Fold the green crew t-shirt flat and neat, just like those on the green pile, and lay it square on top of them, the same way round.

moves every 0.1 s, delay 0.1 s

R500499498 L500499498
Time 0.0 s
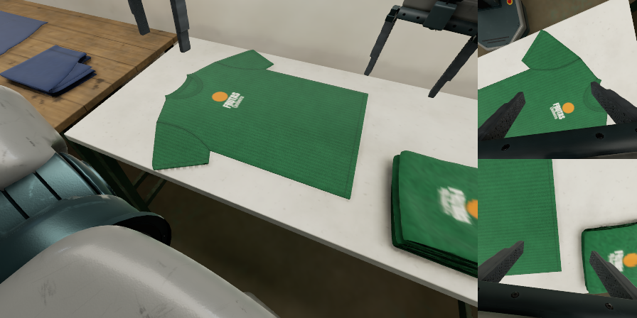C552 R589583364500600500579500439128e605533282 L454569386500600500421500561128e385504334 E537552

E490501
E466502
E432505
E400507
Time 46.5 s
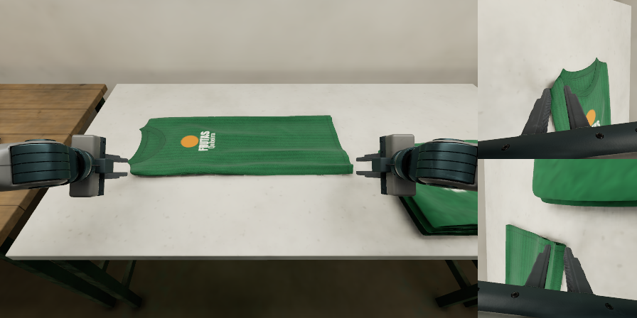C548 R583628352500580560499560420026e656558271 L416628352501580560501440580026e340558278 E500548

R501477495486500500500 L499477495486500500500
R498476496486500500500 L501476496486500500500
R497477497485500500500 L503476498485500500500e510477517
R496477499485500500500 L504476498485500500500
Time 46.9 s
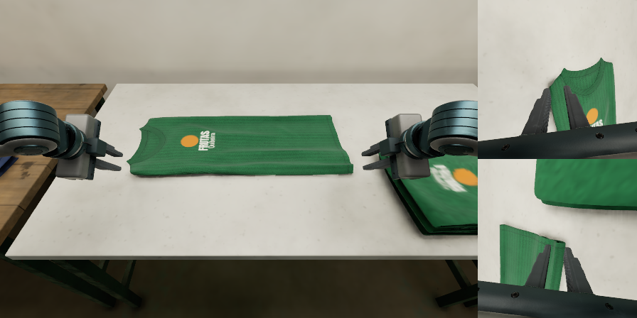C548 R583621351500588547499547412026e655552274 L416621351501589546501454589026e341551280 E500548

R495476500486500500500 L506476500486500500500
R493478501487500500500 L507478501487500500500
R493479501488500500500 L507480502488500500500
R494483502490500500500 L507484502490500500500
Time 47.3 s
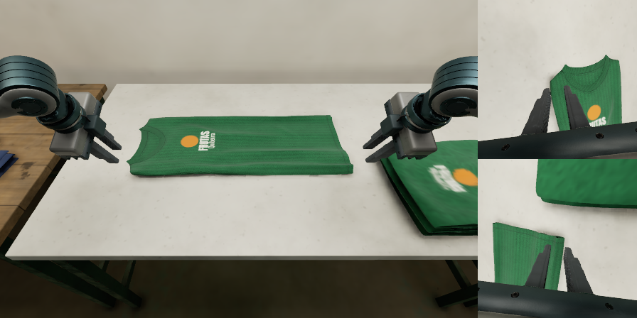C548 R581614351500595533499533405026e651547281 L418614351501595532501468595026e345545286 E500548

R495487502493500500500 L506487502493500500500
R496492501496500500500
hold
hold
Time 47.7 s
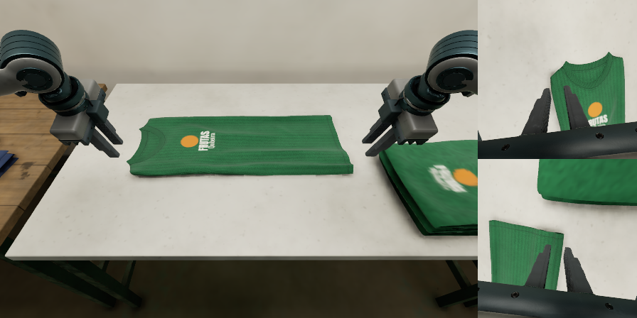C548 R580611352500596526499526404026e649545284 L419611352501597526501474597026e347543289 E500548

hold
R500499499
hold
L500499499
B500499501
B503496510
B508489527
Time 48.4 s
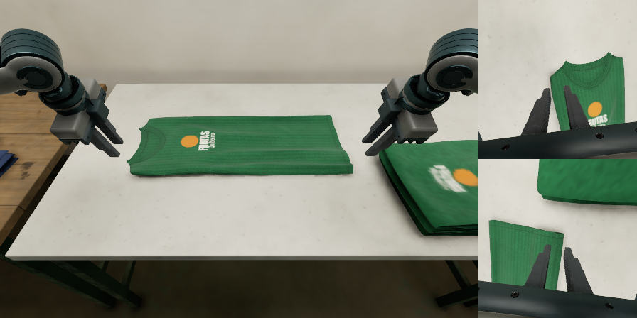C548 R580611352500596526499526404026e649545286 L420611352501597526501474597026e347543289 E500548

B513481544
B517475556
B519474560
B518475558
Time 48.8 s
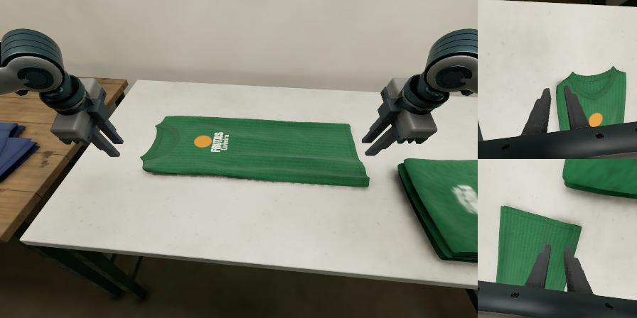C548 R580611352500596526499526404026e649545289 L420611352501597526501474597026e347543287 E500548

B514480548
L498499498500500500500 B509487532
B503495513
hold
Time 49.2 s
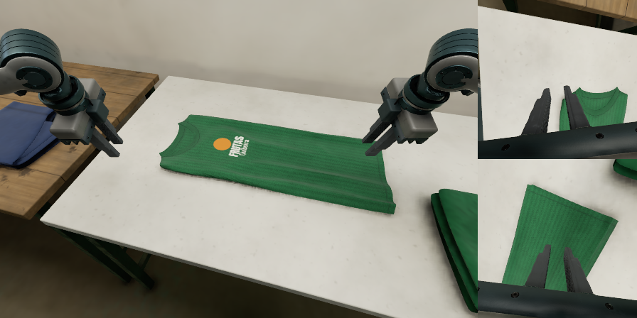C548 R580611351500597526499526403026e648545284 L419611351500597526501474597026e346543288 E500548

hold
hold
hold
hold
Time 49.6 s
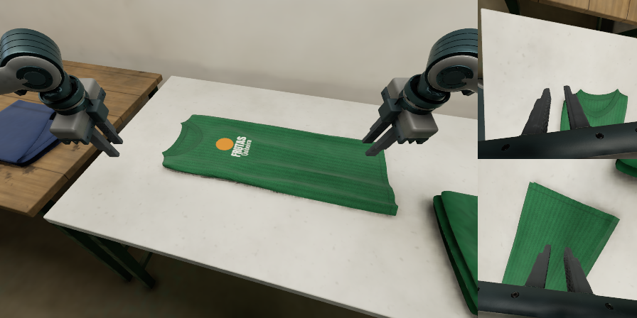C548 R580610352500596526499526404026e649545284 L419611352501597526501474597026e347543290 E500548

hold
hold
R498500501500498500540 L504500499500498500540
R495501504500496499540 L509501499500496500540
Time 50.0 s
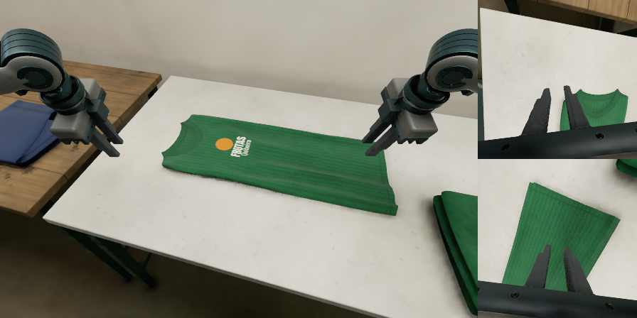C548 R580611352500596526499526404028e649545284 L419611352500597526501474597026e347543290 E500548

R492502508499494499527 L517502499499494499540
R489503511498492499500 L522503498498492499514
R485504514498489499500 L529504498498489498500
R482505516498486498500 L535505497498486498500
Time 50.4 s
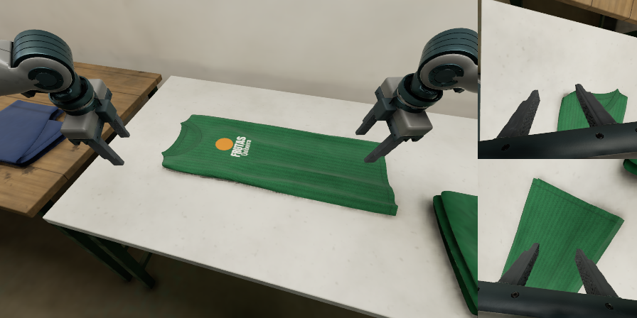C548 R577612355499597525506525403070e646545289 L425611352499597525494475597070e352542296 E500548

R479506519498484498500 L541506497497484498500
R478506521498483498500 L545507497497483498500e537496540
R476507523497482498500 L548507497497482498500e541496541
R476507523497481497500 L549507497497481497500e543496539
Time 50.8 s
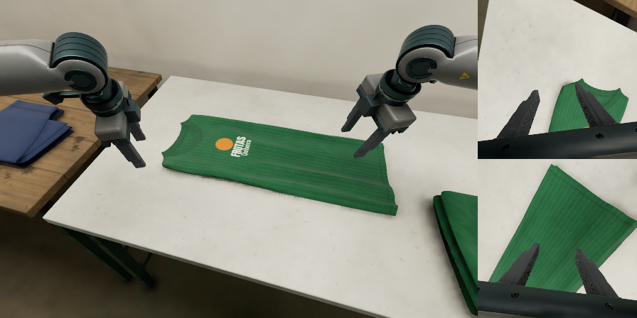C548 R571614361497598522524522405070e640545297 L438614351497598521476479595070e363541308 E500548

R475507523497481497500 L549507497497481497500
R475507523498481497500 L549507497497481497500
R475507523498481498500 L549507496497481497500
R476507523498481498500 L550507496497481497500
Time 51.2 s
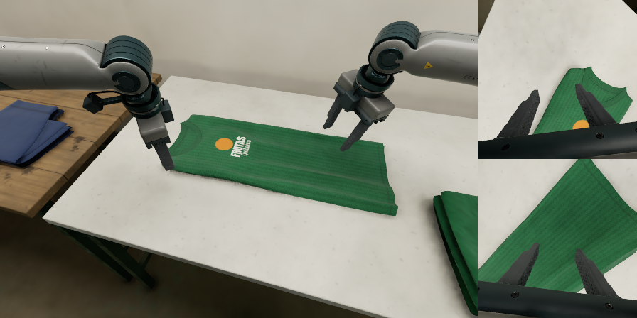C548 R563617369496598517544517412070e632545306 L454616350496598517456483588070e377541319 E500548

R476506523497481498500 L549507497497481497500
R476506523497481497500 L549507497497482497500
R476507523497481497500 L549507497497482497500
R476507523498481497500 L549507497497482497500e546505521
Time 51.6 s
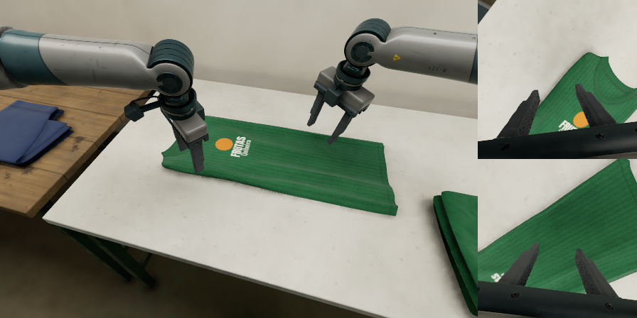C548 R555619377495599512563512423070e622546315 L470619349495599512438488577070e392543328 E500548

R476507523498481498500e466502524 L550507496497481497500
R476506523498482498500 L550507496497481497500
R476506523497482497500 L550507496497481497500
R475507523497481497500 L549507497497481497500
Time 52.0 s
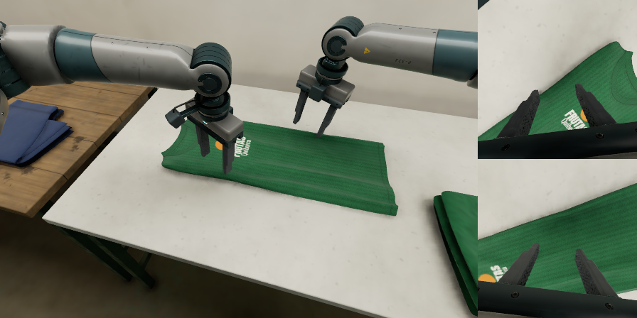C548 R547622384496600508578508438070e611547322 L486622349496600508422492562070e407544334 E500548

R475507524498481497500 L549507497497481497500
R476507523498481498500 L549507497498481497500
R478506522498482498500 L547507497498483497500
R480505520498484498500 L543506497498484497500
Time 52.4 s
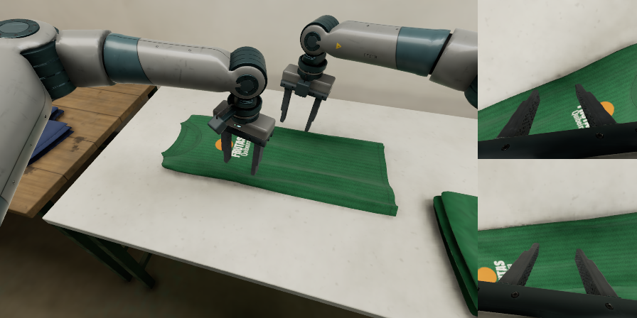C548 R540624392497600503590504456070e598549329 L502624348497600504410496544070e422547337 E500548

R482505517498486498500 L537504498498486498500
R484504514499488498500 L532504498498488498500e528505502
R487503511499491498500 L525503498499490498500e523504502
R490502508500493499500 L519502498499493498500
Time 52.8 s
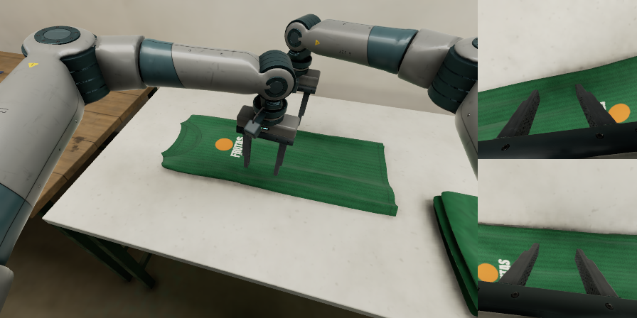C548 R534626398499600500596501470070e588551333 L515626347499600501405499530070e432549338 E500548

R494500504500496499500 L511500498500496499500
R497500501
hold
hold
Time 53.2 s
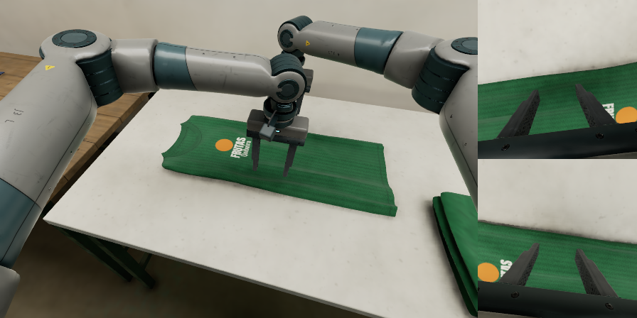C548 R532628400500600500597500475070e585552334 L518628347500600500403500525070e435551338 E500548

hold
hold
hold
R498498499 L499498499
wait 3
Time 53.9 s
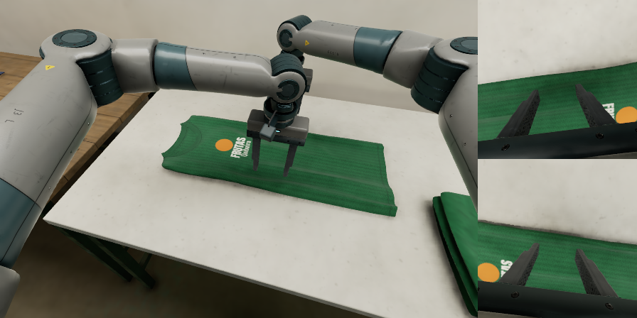C548 R532627400500600500597500475070e585552334 L518627347500600500403500525070e434550338 E500548

L499499499
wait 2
R500502498 L499502499
R500506498 L499506499
R500511498 L499511499
R500514498 L500514498
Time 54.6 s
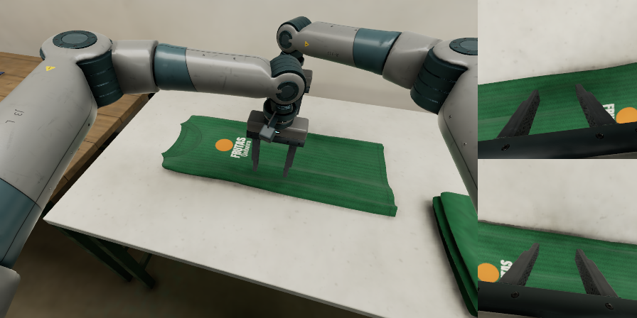C548 R532629400500600500597500475070e585553334 L518629347500600500403500525070e434551338 E500548

R500516498 L500517498
R500517498 L500518498
R501517498 L500518498500499500500
R501517498 L500517498
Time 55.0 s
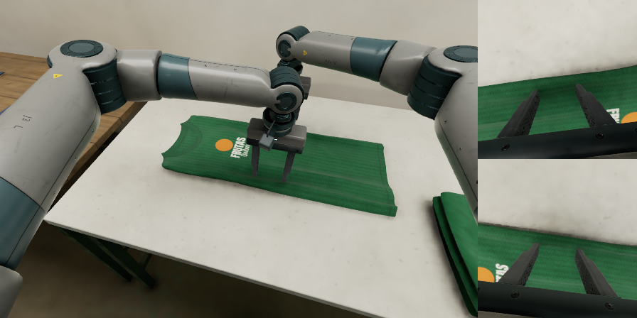C548 R532635400500600500597500475070e585556334 L518635347500600500403500525070e435555338 E500548

R501515498 L500514498
R500512498 L500512499
hold
L499503499
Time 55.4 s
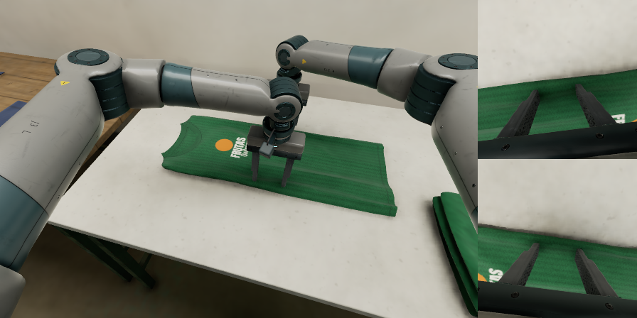C548 R532639400500600500597500475070e585558334 L519639346500600500403500524070e435558338 E500548

R499500499
hold
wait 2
R500500499 L500500499
R500501499 L500501499
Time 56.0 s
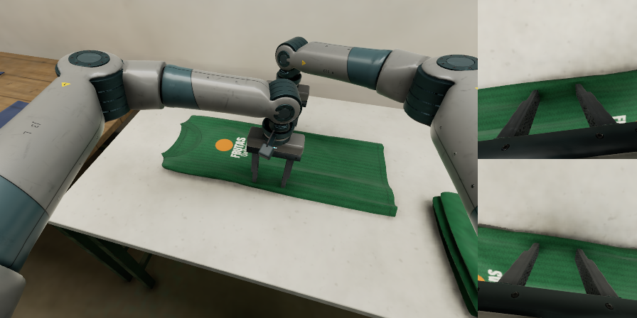C548 R532640400500600500597500475070e585559334 L518640346500600500403500524070e435558338 E500548

R500502499 L500503499
R500503498 L499503499
R499504498 L499504499
R499504498 L499504499
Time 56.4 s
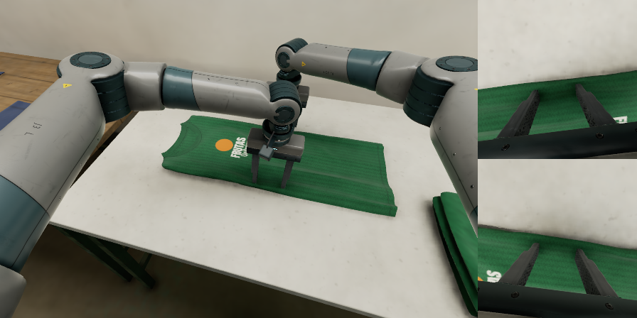C548 R532641400500600500597500475070e585559334 L519641346500600500403500524070e435559338 E500548

R499504499 L499504499
R499503499 L499504499
R500503499 L500503499
R500503499
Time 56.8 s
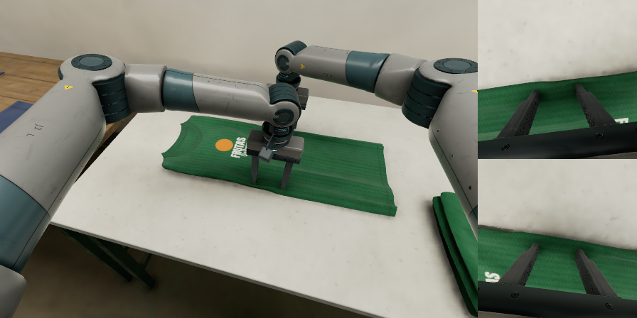C548 R532642400500600500597500475070e585560334 L518642347500600500403500524070e435560338 E500548

R500503499
L499502499
hold
R500503499
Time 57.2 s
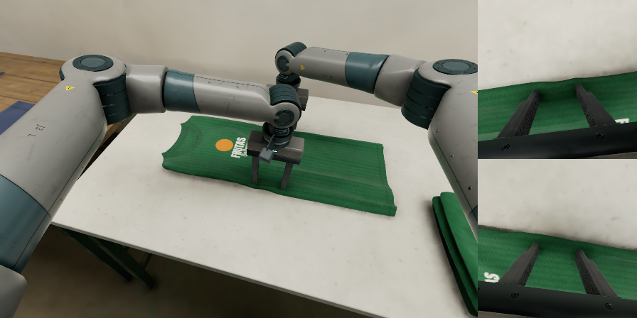C548 R532643400500600500597500475070e585560334 L519643347500600500403500525070e436561338 E500548

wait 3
L499502499
R500502499
hold
hold
L499502499
hold
hold
R500503499500500500490 L499502499500500500490
R500503499500500500490 L499502499500500500490
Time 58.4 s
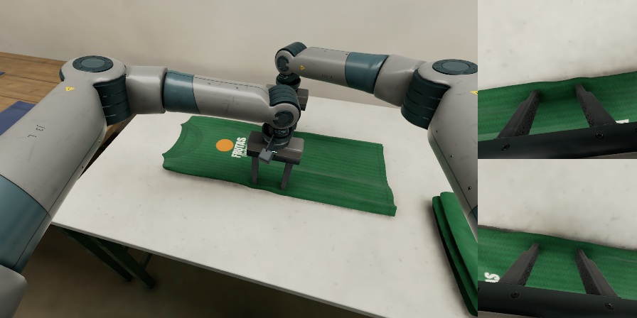C548 R532643400500600500597500475070e585560334 L519643347500600500403500524069e435561339 E500548

R500502499500500500490 L499502499500500500490
R500502499500500500490 L499502499500500500490
R500503499500500500490 L499502499500500500490
R500503499500500500490 L499502500500500500490
